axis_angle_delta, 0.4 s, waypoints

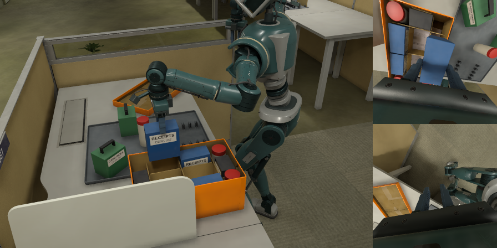R 274 -267 319, 1 0 -100, -100 0 -1, 26. L 217 634 308, 6 -7 -100, 65 -75 9, 60. Base. Camera -362 1485 949, 41 -74 -53, -89 -46 -4

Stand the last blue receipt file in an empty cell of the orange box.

right position: 0.0 0.0 0.0
left position: 0.6 -0.3 -9.8; rotation: 0.64 -0.77 0.01 0.5; gripper: 5.5
base: 0.0 0.0 0.0
